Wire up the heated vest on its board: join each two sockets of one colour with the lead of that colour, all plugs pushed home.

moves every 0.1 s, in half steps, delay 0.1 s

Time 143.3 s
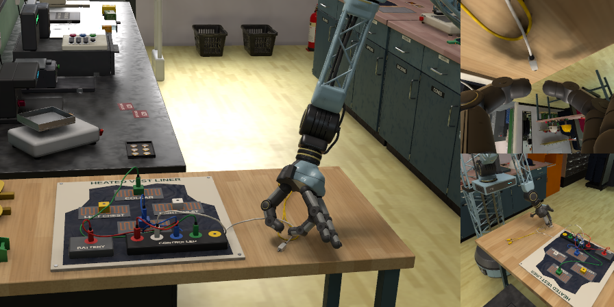C521 R538700636473583451581491442015t500480658i530623659m500518660r470625657e598536688

R504524505500476500500
R500526507500478500500
R499526506499488498500
R498524501
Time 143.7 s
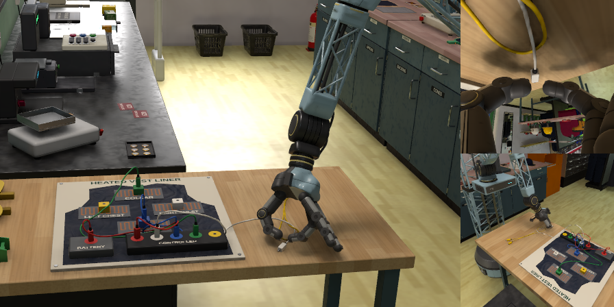C521 R539705637481583447588491454015t500480658i530623659m500518660r470625657e594542690

R500522500
R500518500
R500510500
R503506500500500500500
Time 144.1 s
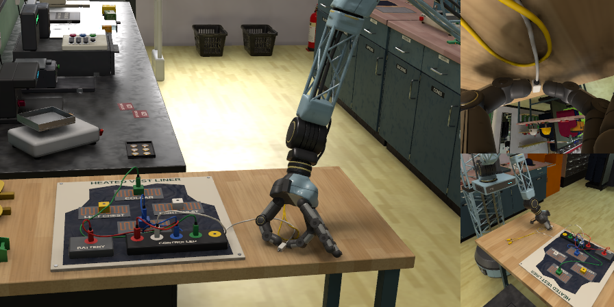C521 R538708637481583447588491454014t500480657i530623658m500518660r470625657e592544691

hold
Rt500499502i500502498
Rt500500501m500499500
Rt500504501i500501499m500496500
hold
Rm500496500
Rt500499501m500499500
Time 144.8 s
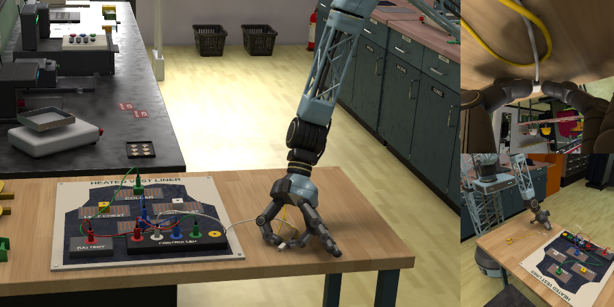C521 R539708637481583447588491454009t500483657i530623658m500515660r470625657e592544691

Rt500503499i500499501m500492496r500497503
Rt500508496i500496504m500485491r500493506
Rt500511493i500492507m500480487
Ri500490508m500482489r500492506
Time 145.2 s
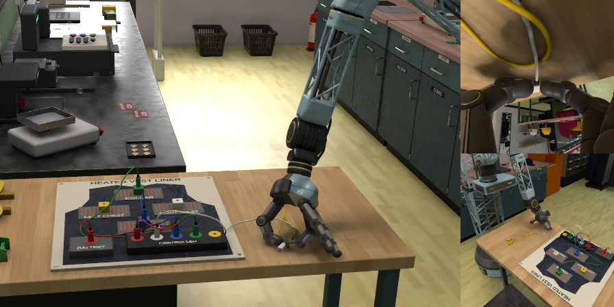C521 R539708637481583447588491454006t500483657i530623659m500513659r470621661e592544691

R500500500t500512494i500491507m500482490r500492506
R500494500i500491507r500492506
R497488500r500492505
R497484500i500492506m500481489r500492505
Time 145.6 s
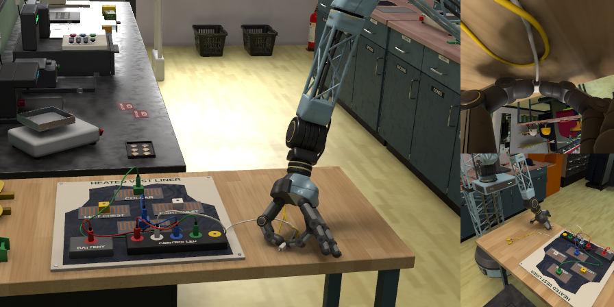C521 R539708637482583447588490454006t500484657i530618663m500513659r470612667e593543690

R498478501i500492506r500492505
R500476500t500509495i500492505m500486492r500492505
R500476500t500505497i500492505m500491496r500492505
R500478500t500505498i500493504m500492497r500495503
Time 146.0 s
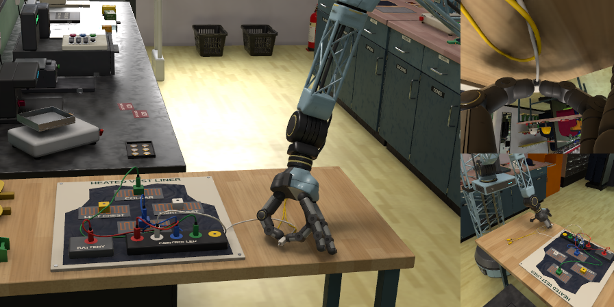C521 R539703637481583447588491454006t500484657i530608670m500513659r470602673e595540690

R500486500i500493504
Ri500494503m500492496r500500499
hold
Ri500497501
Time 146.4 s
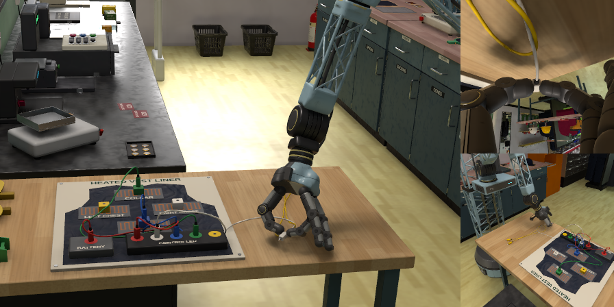C521 R539701637481583447588491454007t500483657i530600674m500513660r470598675e597538690

R500498500i500497501r500497501
R500490500i500496501r500496502
R498478501
R495460504504496502500
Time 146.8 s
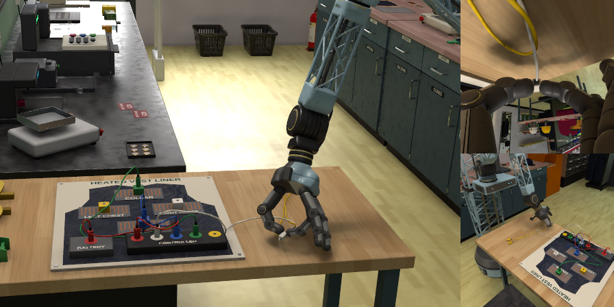C521 R539700637481583447588491454007t500483657i530596676m500513660r470596676e598537690

R488446507509490506500
R475442516517480512500t500506497m500491495
R460446527526470518500
R448456534534464522500t500507496m500489494
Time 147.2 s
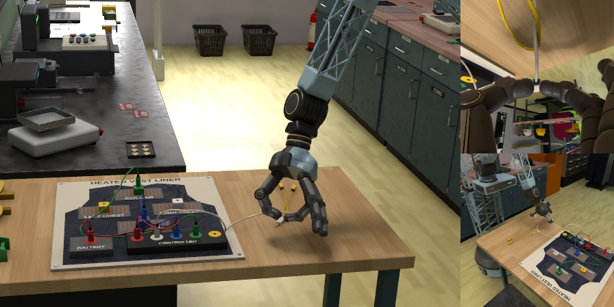C521 R535689640481586452593501464007t500483657i530595676m500513660r470595676e606529683

R442464536539460526500t500509495m500487492
R440472537540456527500t500510494m500485491
R440478540542456529500t500511493m500483490
R441484542542456529500t500512493m500481489
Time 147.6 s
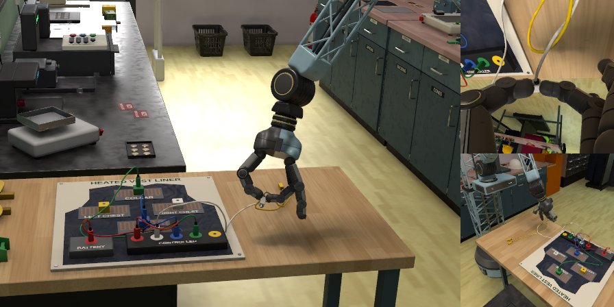C521 R522681648476592470597525497006t500484657i530595676m500513659r470595676e610526673

R443486540542456529500
R441490542542456529500t500513493m500480489
R440494540540458530500i500500501
R441496542539458528500
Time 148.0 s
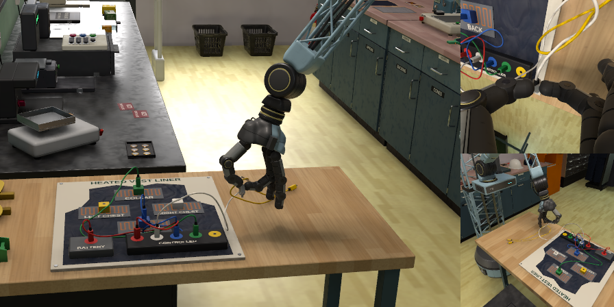C521 R509678657463592488584539537005t500484657i530595676m500513659r470595676e610527668

R444498542540456527500
R443500540542456529500
R443502540540456530500
R442504543540456530500m500479487
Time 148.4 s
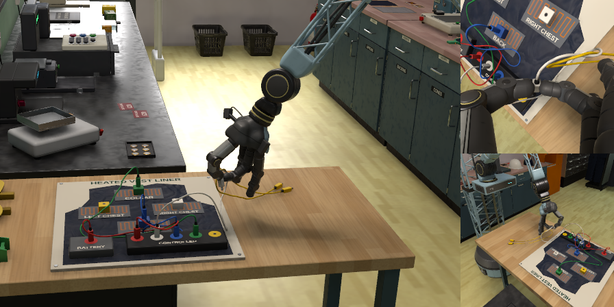C521 R496677666446584499558538572005t500484657i530595677m500513660r470595676e606530670

R442506546540456530500
R442508543540456530500
R444512542539456528500e462536533
R448514541535460526500e461540532
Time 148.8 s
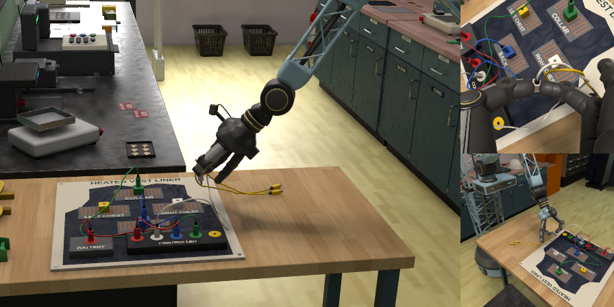C521 R483678675430571501523521595005t500484657i530595677m500513660r470595676e599537677

R455518536532464523500e462542533
R463522530527470520500e466542528
R471526524519478516500
R484526515510488510500
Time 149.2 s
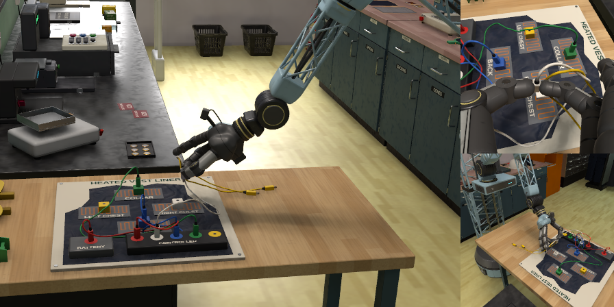C521 R474681682420560497497501600005t500484657i530595677m500513660r470594677e592545683

R494520509505494506500
R500512503
hold
hold
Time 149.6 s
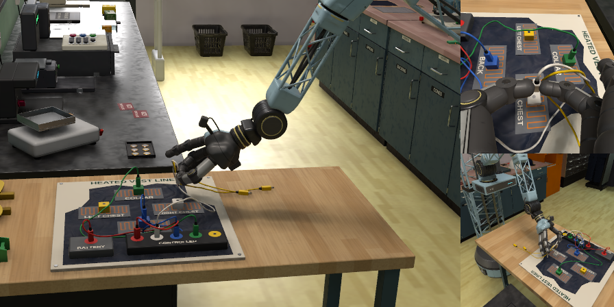C521 R472684683418556496493497600005t500484657i530595677m500513660r470594677e590548684

hold
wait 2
R503508500
R503516500
R500524500
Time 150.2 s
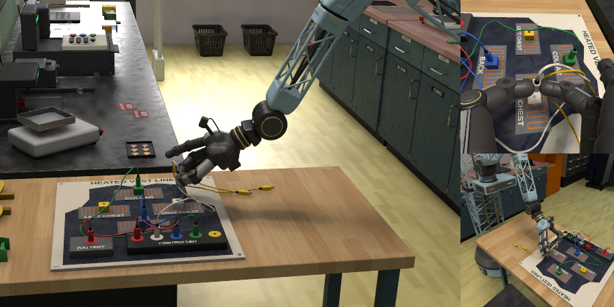C521 R472686683418557496493497600005t500484657i530595677m500513660r470594677e589549684

R499528498
R500526500t500510495i500499500m500483491r500499500
R500522500t500507497i500498500m500489495r500497501
R500516500t500506497m500490495r500499500
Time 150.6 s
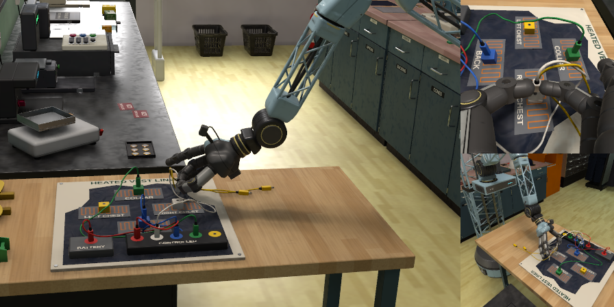C521 R472691683418556496493497600005t500484657i530594677m500513660r470594677e587553684

R500512500
R502508499i500501500
R500508500
R500508500
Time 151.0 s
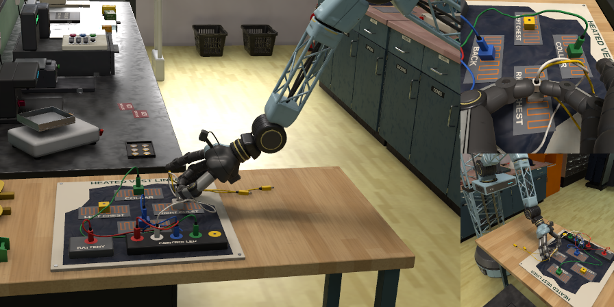C521 R472694683418556496493497600006t500484658i530594677m500513660r470593677e586554684

R500508500
hold
Rt500507497i500501499m500488494r500501500
Rt500509496m500486493
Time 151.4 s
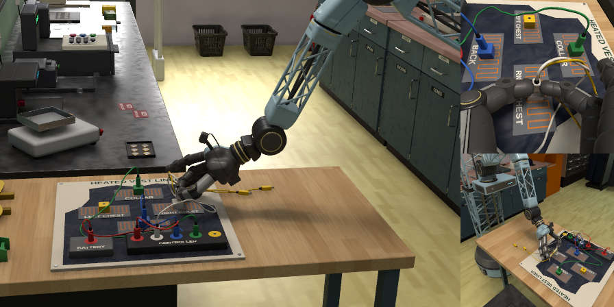C521 R472695683418556496493497600006t500484658i530594677m500513660r470593677e586555684

Rt500510495m500484491
R500504500t500512494m500481489
R500506500t500513492m500479487
R500510500
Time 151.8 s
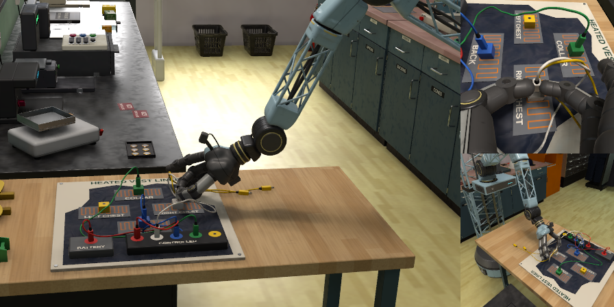C521 R472695683418556496493497600005t500484658i530595676m500513660r470594677e585555684

R500512500t500513492m500478487
R500516500
R500518500
R497520500
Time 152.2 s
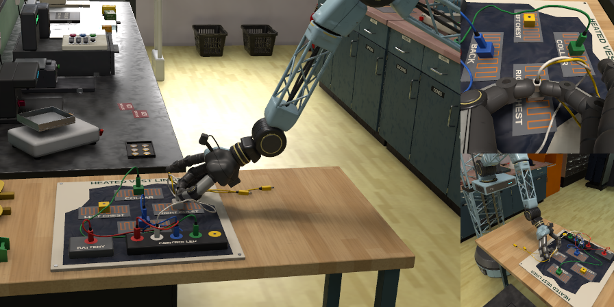C521 R472696683417556496493497600005t500484657i530595676m500513660r470594677e585556684

R497520500
R500520500
R499522498
Re492514489
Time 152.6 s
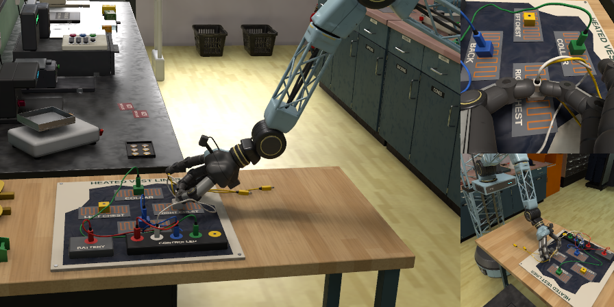C521 R472697683417556496493497600005t500484657i530595676m500513659r470594677e584557684

hold
hold
R500512500t500510495m500483491
R500502500t500503498m500494497
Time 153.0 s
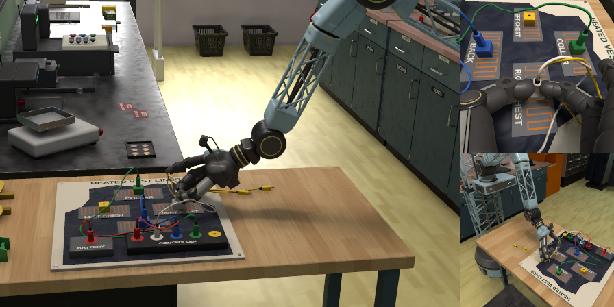C521 R472697683417556496493497600005t500484657i530595676m500513659r470594677e584557683

Rt500499500m500499500
R500500500m500501500
R506496501t500499500
R516490501
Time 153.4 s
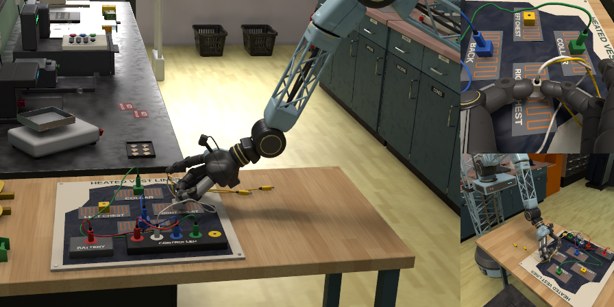C521 R472696683418557496493497600009t500483657i530595676m500515660r470594677e585556683

R533476500t500497500m500502500
R547462502500500497500i500507497m500503500r500507497
R564450509502502489500t500498500i500516492r500517491
R573442517500504480500i500517491m500502500r500523486
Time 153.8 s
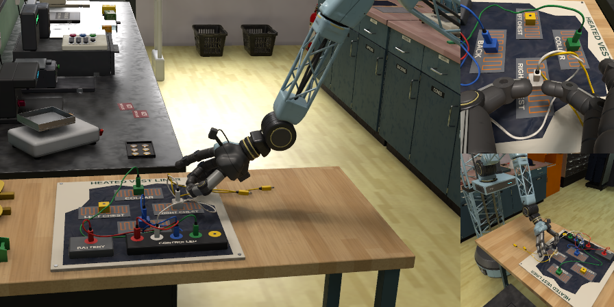C521 R482689684419559496493497600013t500480657i530601673m500517660r470601674e591546683

R568446524500504467500i500516490r500520487
R557458530502504456500i500514489r500514489
R546468531503506450500i500512491r500508493
R536476531502506449500i500508493r500505496
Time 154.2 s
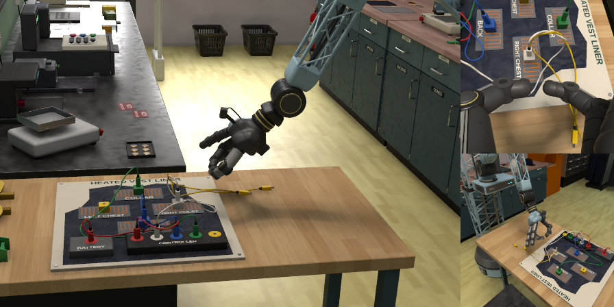C521 R495681690438579500496497600014t500480657i530620661m500518660r470621660e603531688

R530482530502506449500
R526490535502506449500i500502498e498504541
R524494532502506449500t500500501e486518538
R524496535500506447500e473530528
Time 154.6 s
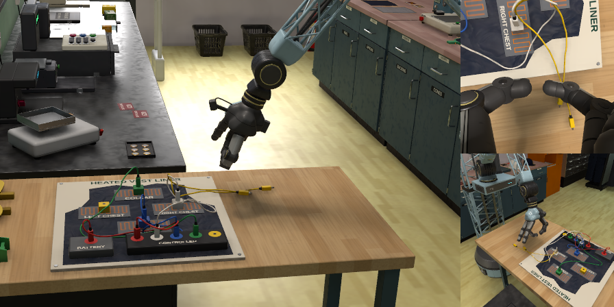C521 R502678697470595503500496600014t500480657i530624657m500518660r470624657e604530696

R522500533500506447500e460544520
R520506533502506446500
R521512534502506446500
R521516534501506444500
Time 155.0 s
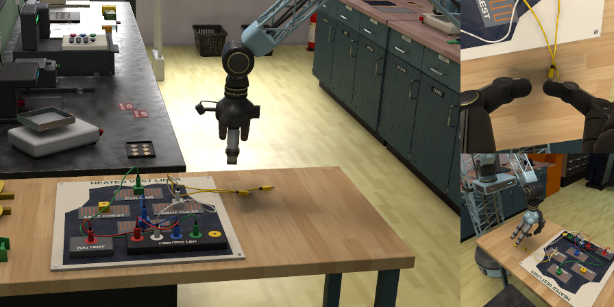C521 R508679704508600505503495600015t500480658i530624657m500518660r470624657e595541699

R521520534501506442500
R518532534502506446500
R517542530501504452500
R515548524500504460500
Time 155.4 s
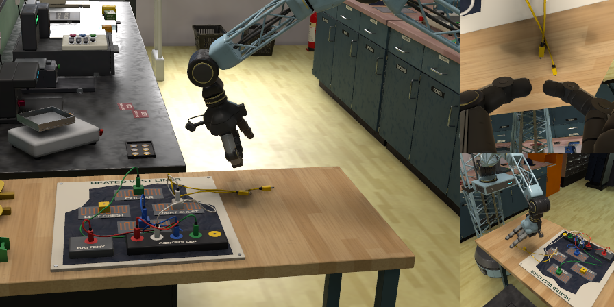C521 R513685711544590505505492600015t500480658i530624657m500518660r470624657e581564701

R510556517501504472500
R506554511502502483500
R504538505
R501520502
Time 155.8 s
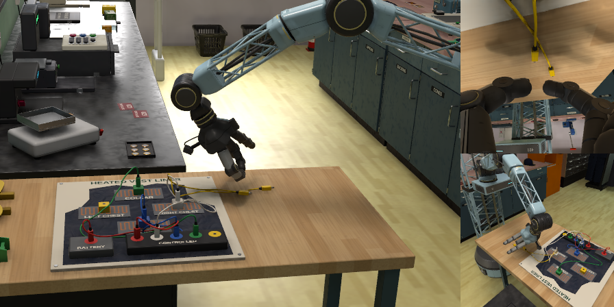C521 R514695714556583505505491599015t500480658i530624657m500518660r470624657e575579702

R500508500
hold
hold
hold
R500510500
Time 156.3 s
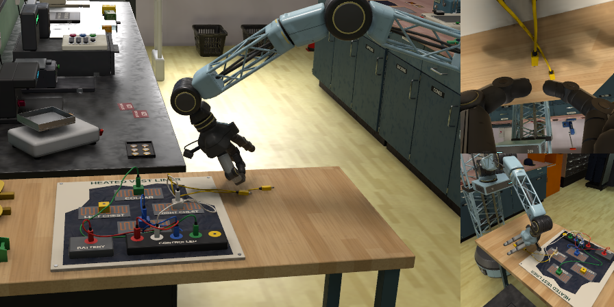C521 R514696714556583505505491599015t500480658i530624657m500518660r470624657e574580702

R500520500498498501500
R500526500
R498526501
R498526501501500502500
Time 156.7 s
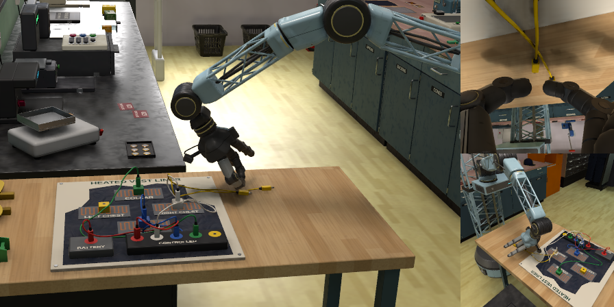C521 R514701714556583505504491600015t500480658i530624657m500518660r470624657e574583702

R500526500501498502500
R502526499e499512508
R500526500e499514506
R498522501e498514501
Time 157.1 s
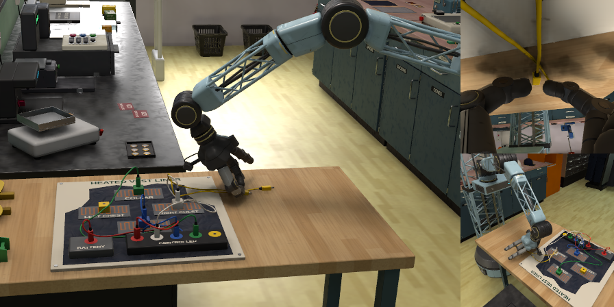C521 R514707714555583506503491600015t500480658i530624657m500518660r470624657e573587703

R499518498
hold
Rt500499501
Rt500498501
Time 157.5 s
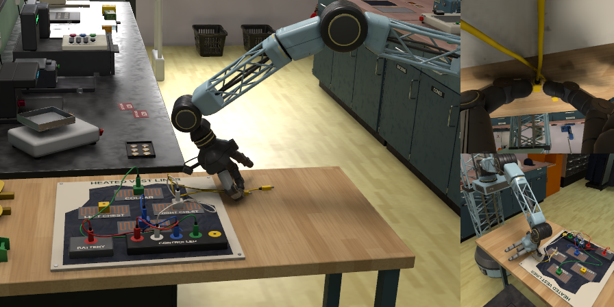C521 R514708713555583506503491600013t500481657i530625657m500518660r470624657e572588703

Ri500499501
Rt500500501i500500501m500498500
Rt500503501m500495500
Rt500504501
R501506502m500495500
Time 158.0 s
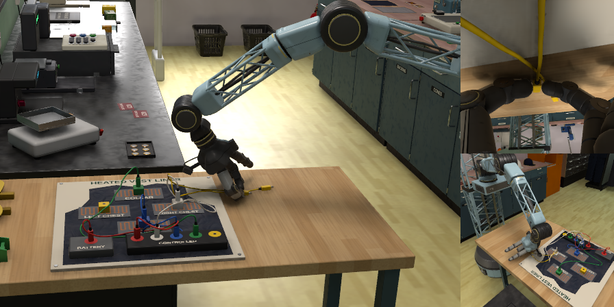C521 R514708713555583506503491600010t500483657i530625657m500515660r470624657e572588703

Rt500501500m500496498
R501508502500500500500t500506497i500497503m500487493r500497503
Rt500511494i500493506m500480488r500493506
Rt500512494i500490508m500479487r500492506
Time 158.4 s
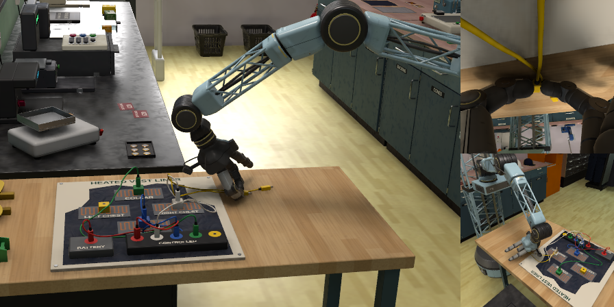C521 R514708714554584506503491600006t500484656i530624658m500513660r470622660e572588703

R501506502m500479487r500492506
R503500500t500512494i500492507r500492506
R502496499r500492505
R503490498i500492506r500492505
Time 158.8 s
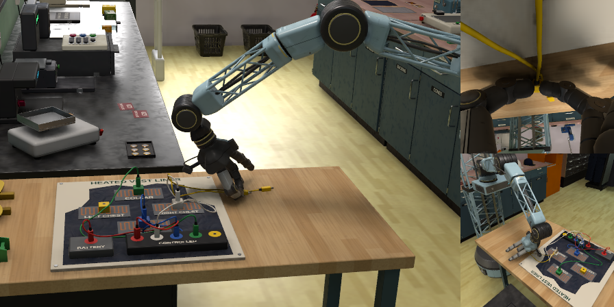C521 R514708714554584507503490599005t500484657i530620661m500513659r470612667e573587702

R502484499i500492506r500492505
R502478499i500492506r500492505
R500476500t500511494i500492505m500481489r500492505
R500476500t500508497i500492505m500486493r500492504
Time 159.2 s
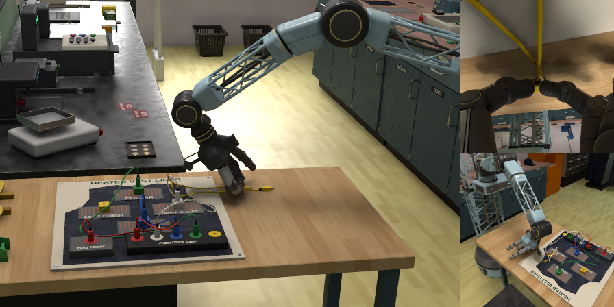C521 R514704714555584506503491600005t500484657i530611668m500513659r470602673e573584702

R500478500t500505498i500492505m500490495
R500486500i500492505
Ri500493504r500497501
Rt500506497i500496502
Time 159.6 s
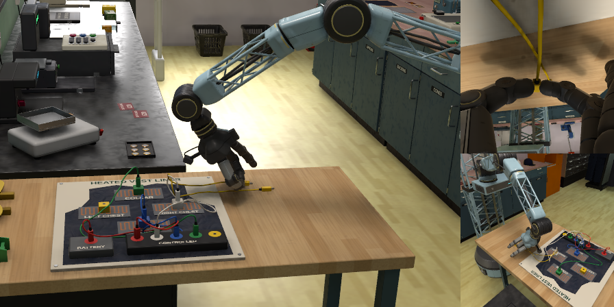C521 R514701714555584506503491600006t500484657i530601674m500513660r470596676e574582702

hold
R500498500
R500490500i500498500
R500478500
R497460500i500497501
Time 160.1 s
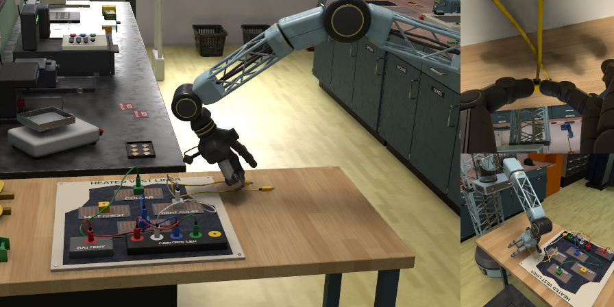C521 R514700714555583506503491600006t500484657i530598675m500513660r470594676e574581702

R494442499500500503500i500497501
R484424492500498510500
R469410486498498517500
R445408474496496528500
